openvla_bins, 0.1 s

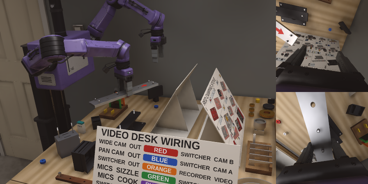R -61 -2 1377, 8 93 37, -60 -25 76, 56. L 112 -189 1555, 8 92 38, 38 -37 85, 94. Base. Camera 755, -8 -92 -37

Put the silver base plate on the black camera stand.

128 126 137 126 110 121 123 128 128 128 128 128 128 255 128 128 128
